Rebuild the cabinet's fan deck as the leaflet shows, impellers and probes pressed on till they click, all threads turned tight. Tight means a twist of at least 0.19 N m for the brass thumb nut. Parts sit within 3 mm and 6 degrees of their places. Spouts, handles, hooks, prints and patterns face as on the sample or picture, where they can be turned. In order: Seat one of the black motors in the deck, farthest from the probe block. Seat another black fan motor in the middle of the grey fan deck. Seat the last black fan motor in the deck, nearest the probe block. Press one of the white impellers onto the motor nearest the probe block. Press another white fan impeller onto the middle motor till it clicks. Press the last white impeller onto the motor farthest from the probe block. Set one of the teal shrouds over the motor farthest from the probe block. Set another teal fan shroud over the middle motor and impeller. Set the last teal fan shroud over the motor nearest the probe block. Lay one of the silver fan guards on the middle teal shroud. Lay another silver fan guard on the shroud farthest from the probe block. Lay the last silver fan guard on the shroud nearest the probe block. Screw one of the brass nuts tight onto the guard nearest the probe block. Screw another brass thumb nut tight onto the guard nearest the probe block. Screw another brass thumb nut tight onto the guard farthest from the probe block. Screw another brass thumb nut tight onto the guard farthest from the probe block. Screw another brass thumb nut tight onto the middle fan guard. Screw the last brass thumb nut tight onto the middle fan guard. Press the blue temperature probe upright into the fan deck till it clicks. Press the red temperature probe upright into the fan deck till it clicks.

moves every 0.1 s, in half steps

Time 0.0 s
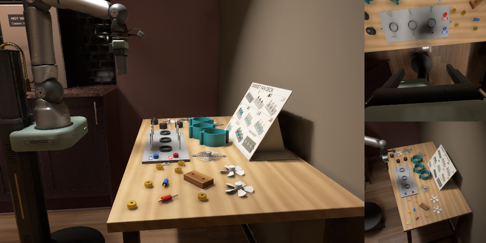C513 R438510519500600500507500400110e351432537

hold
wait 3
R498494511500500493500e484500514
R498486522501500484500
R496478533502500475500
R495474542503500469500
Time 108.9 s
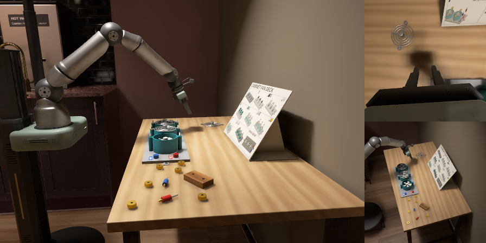C513 R511568599542591508515502401033e421466550

R587518569501492487500
R585518568502492489500
R586518570500492488500
R586518570501492487500
R582518568501492487500
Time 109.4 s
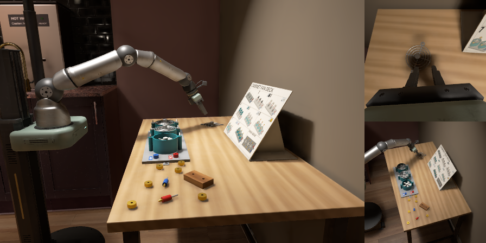C513 R534573618550586512522501403033e433490561

R578518561500492488500
R560522547501494491500
R536524530502496494500
R518516513
R507508504
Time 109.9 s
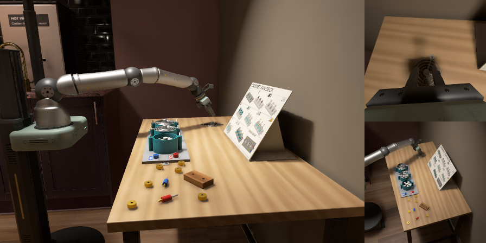C513 R545578627554583515526500403033e437515573

R503502499
hold
hold
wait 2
R500514500
R500528500499500497500
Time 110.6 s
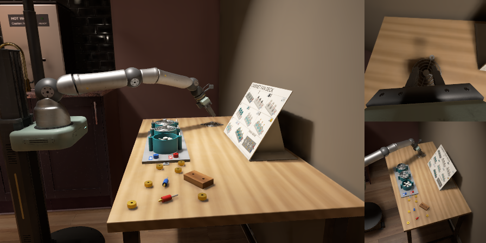C513 R546579627554583515526500403033e437516573

R500540500
R500542500
R500536500
R500526500
R500514500
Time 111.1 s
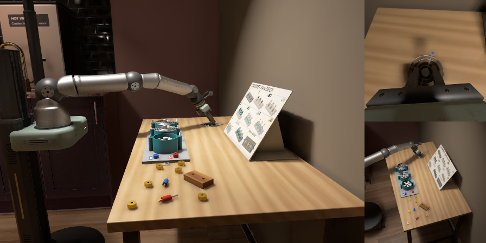C513 R546589627555582515526500403033e437521574

hold
R500502500
R500502500500500500467
hold
hold
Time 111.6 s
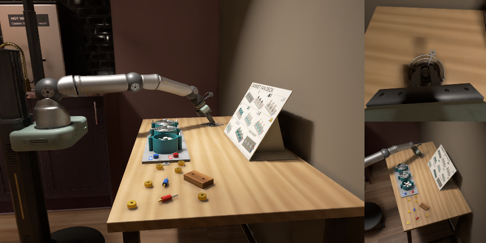C513 R546590627555582515526500403020e437522574

hold
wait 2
R498476499
R498450496
R489426479500498500500
R477422457
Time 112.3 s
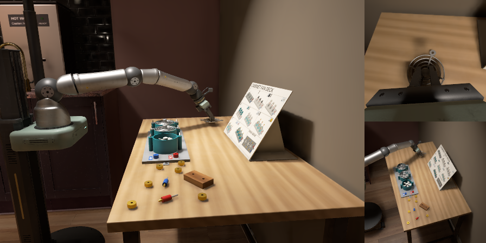C513 R545583626555582515526500404020e437511571

R465436431500496500500e492376422
R453464416499494502500
R449480409501494503500
R447484408502494501500
R450488407500494500500
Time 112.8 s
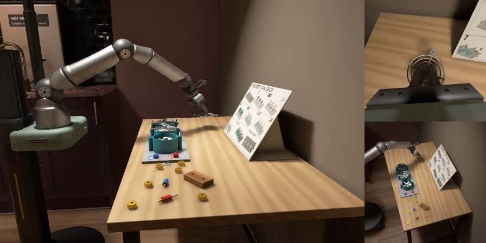C513 R533570603554582518531500405020e432481550

R450488407499496502500
R449488409499496502500
R450488407499494502500
R450488407500494500500
R450488407500494500500
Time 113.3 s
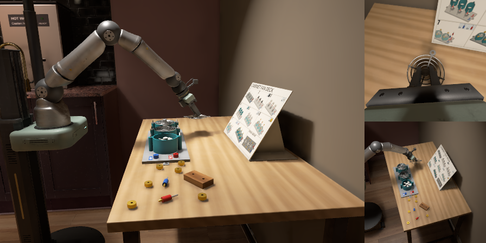C513 R519566577553582520536499407020e422465532

R450488410501494503500
R453488406501494503500
R451486405500494500500
R450486407500494500500e449486411
R450488410500494500500e448494406
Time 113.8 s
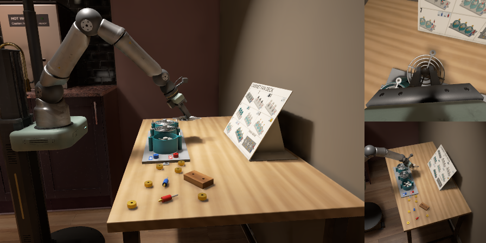C513 R505563551552582523541500409020e409458509

R451488408500494500500
R450488407500494500500
R450488407
R451488405502496501500
R451490408500494500500
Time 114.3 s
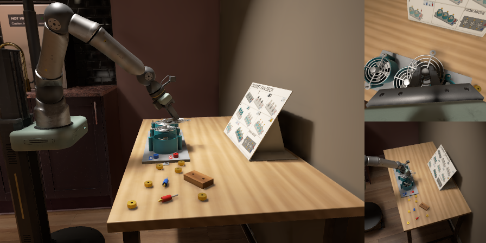C513 R491559526551582525545500411020e391459485

R453504409500494500500
R457520421500494500500
R473534450
R488536478
R497526493
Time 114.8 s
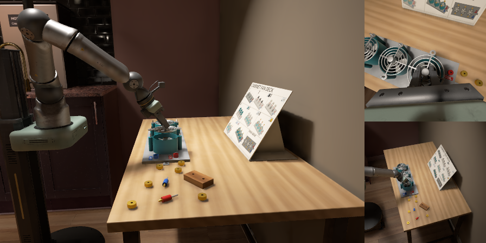C513 R482565509550582528549500413020e380466471

R499510497
R500502500
hold
hold
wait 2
R500500500
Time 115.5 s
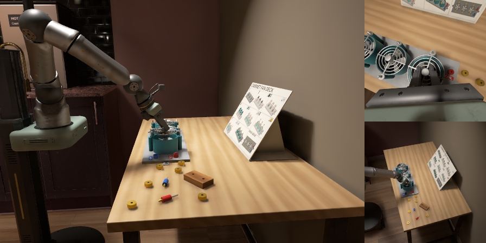C513 R482566509550582527549500413020e381467471

R500502500
R502506501
R502508501
R500510500
R498510499
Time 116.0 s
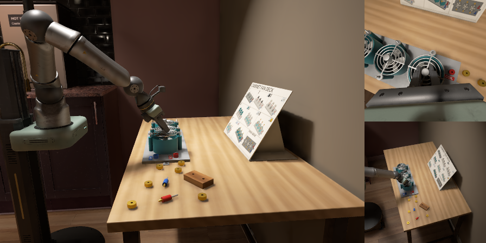C513 R482569509550582527549500413020e382467471

R500510500
R500510500
R500512500
R498510499
hold
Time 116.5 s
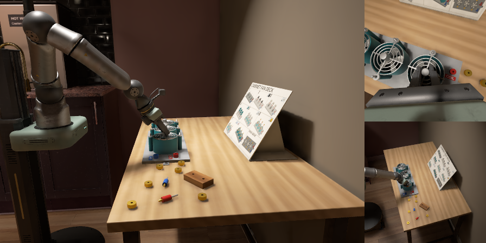C513 R482571508550582527549500413020e384468471

hold
hold
R503500499
R504502500
R500502500e496510491
R494502498e494508491
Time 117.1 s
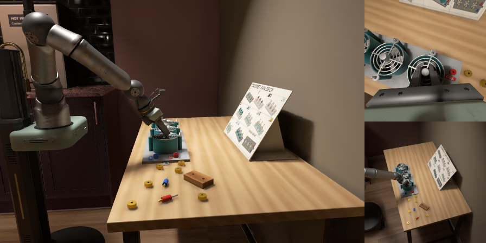C513 R482571509550582528549500413020e384469470

R497502501e498502499
R503502502500500500500e505498503
R501502503e502498504
R496502500e499498502
Re498500499
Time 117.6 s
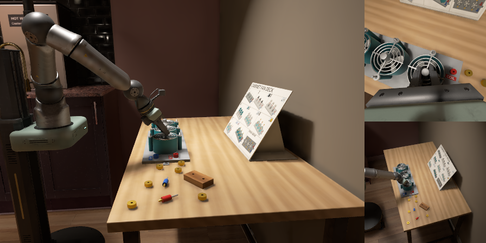C513 R482571509550582527549500413020e383469470

R501502498
hold
hold
hold
R500502500500500500513
R500500500
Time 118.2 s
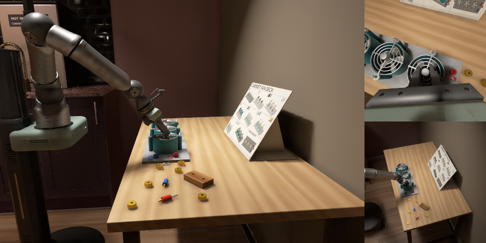C513 R482572509550582528549500413033e383470469

hold
hold
hold
hold
R500476493499500502500
R497456482498498503500
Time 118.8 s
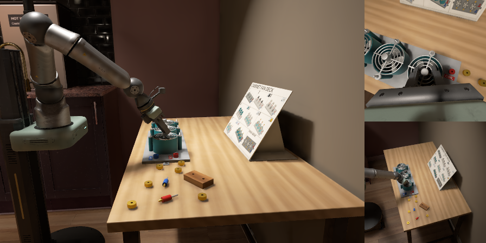C513 R482568508549583527549500413033e382469469

R493462448490494508500
R489484413484490514500
R486508394484488518500
R485524392484488518503
R484532393483486520500
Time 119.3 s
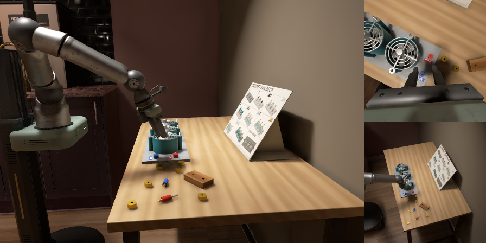C513 R478568482534592519558495419036e377474463

R484532393483486520500
R485532392483488520500e515536484
R485530392484488518500
R483532392486486519500
R484530393484486521500
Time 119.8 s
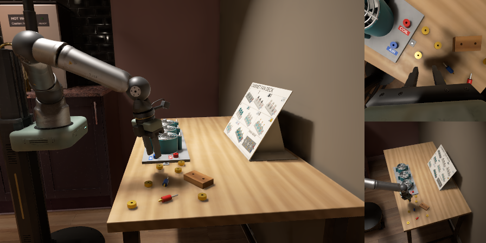C513 R474577452514599509569497428036e381485458

R486532394484486521500
R486532402487488520500e535548494
R489530427490492515500
R494526456493494507500
R498514480
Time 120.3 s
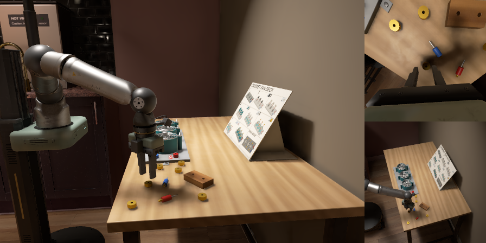C513 R471584433500600501576500435036e389495457

hold
R500500500
hold
R500500500
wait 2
R502516501499500502500
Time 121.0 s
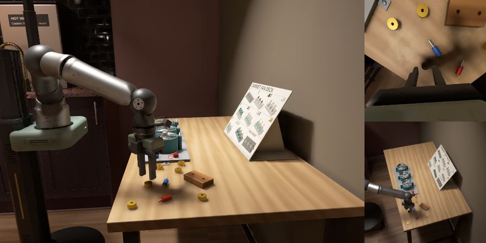C513 R471585432501600500576500435036e389495457

R502530501
R501532498
R499524497
R500516500
R502508501
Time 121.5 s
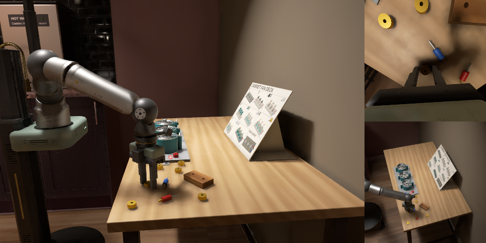C513 R471591432500600500576500435036e391499457

R500502500
hold
R498500499500500500464
R500500500
hold
hold
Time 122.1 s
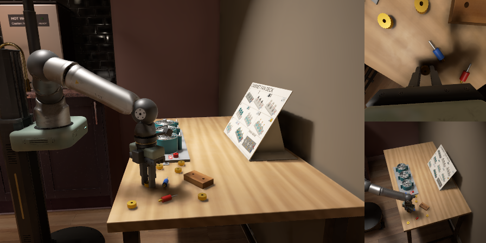C513 R471592432500600500576500435023e391499457

hold
hold
R498484515500486500500
R497468536500468500500
R496460563500442500500e480468502
R494462588502420501500e477468502
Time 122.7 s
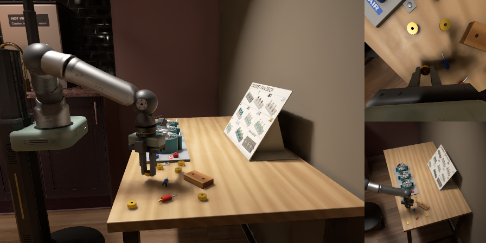C513 R470585443500600500593500463023e388494457

R492464599500410500500e482466505
R493464602500406500500e486468508
R493464602502406501500e490474508
R493464602502406501500e493480507
R491464601500408500500e496482507
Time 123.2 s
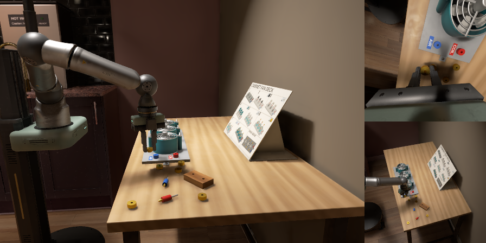C513 R468575471500600499587500550023e384486459

R491466601500408500500e500486507
R493466602502406501500e506490509
R493466602502406501500e512494510
R493470602500408500500e517496511
R491478596500412500500e522504509
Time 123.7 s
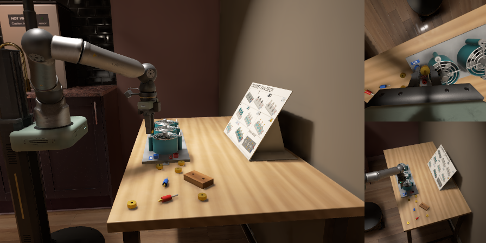C513 R466566499501600499515501599023e386483462

R494498570502436501500
R498516537502464501500
R499518516500484500500
R500510504500496500500
hold
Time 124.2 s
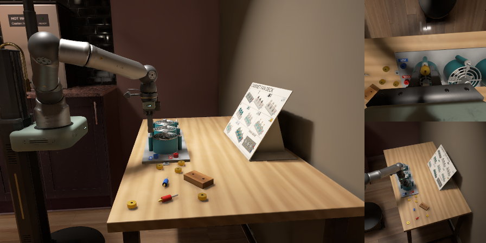C513 R465568507500600500490500600023e390485462

hold
R500500500
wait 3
R498502499
R497506501
R497510501
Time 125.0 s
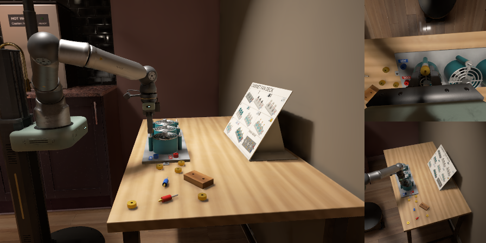C513 R465569507500600500490500600023e390485462

R500510500
R501510498
R500510500
R500508500
R500504500
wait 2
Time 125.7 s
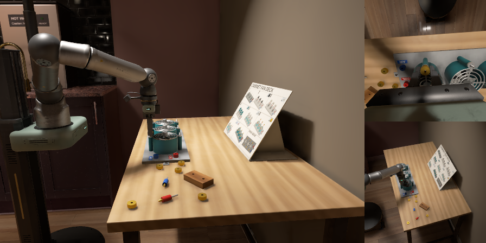C513 R465571507500600500490500600023e391486462

R500504500500546500500e501492506
R500504500500592500500
R500504500500606500500
R500504500500608500500e503468521
R500504500500610500500
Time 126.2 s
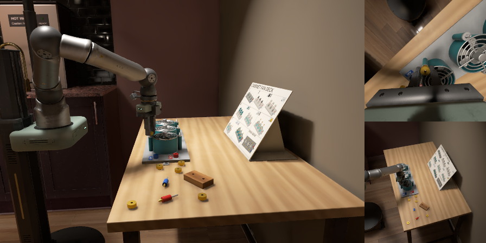C513 R465571507500600500560500580023e391480466

R500504500500610500500
R500504500500610500500e505468527
R500504500500610500500
R500504500500608500500
R500504500500608500500e506468532
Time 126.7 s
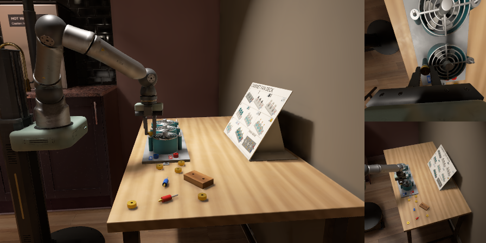C513 R465572507500600500600500499023e392470475

R500504500500608500500
R500504500500608500500
R500504500500608500500e507472538
R500504500500610500500
R500504500500610500500
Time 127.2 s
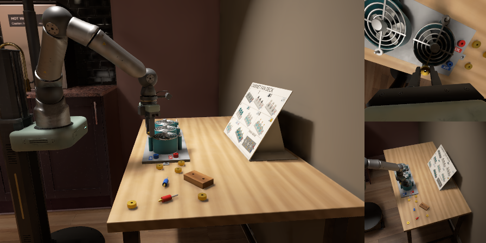C513 R465572507500600500541500409023e394461485

R500504500500608500500e510478537
R500504500500608500500
R500504500500608500500
R500504500500608500500e509482539
R500504500500608500500
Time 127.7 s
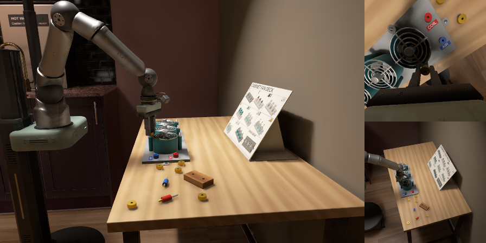C513 R465572507500600500443500418023e396455495

R500504500500608500500
R500504500500608500500e511488535
R500504500500608500500
R500504500500608500500
R500504500500610500500e509494534
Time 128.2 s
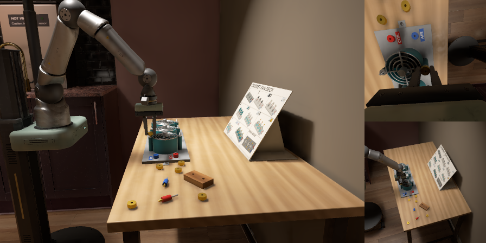C513 R465572507500600500400500495023e398451506

R500504500500610500500
R500504500500608500500
R500504500500608500500
R500504500500608500500e511496528
R500506500500608500500
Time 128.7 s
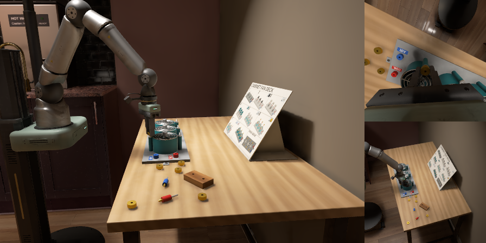C513 R465572507500600500454500589023e401450515

R500506500500608500500e517498556
R498506499500606500500e524502581
R497506501499590502500e531508597
R498506499499572502500e536518608
R498508499499562502500e540532617
